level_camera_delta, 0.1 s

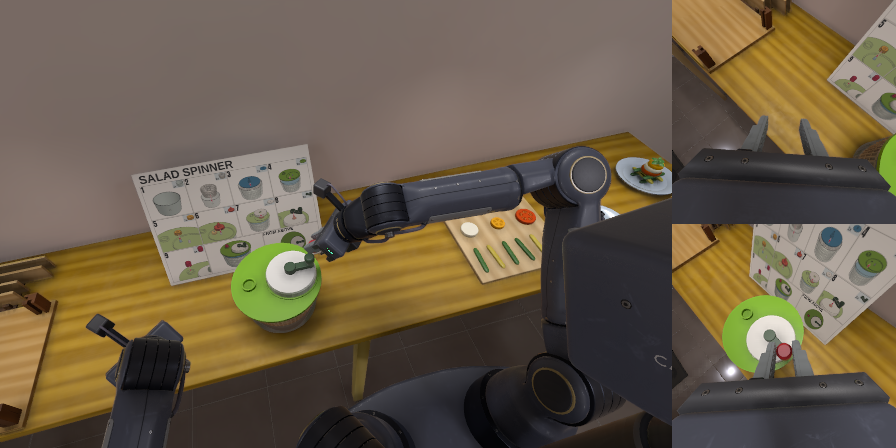R -60 598 442, -58 77 27, 42 0 91, 22. L -379 655 237, -53 76 37, 57 0 82, 45. Base. Camera 840, -2 77 64, 100 2 0

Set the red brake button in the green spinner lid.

R450517486500491501497 L500500500 B500500500
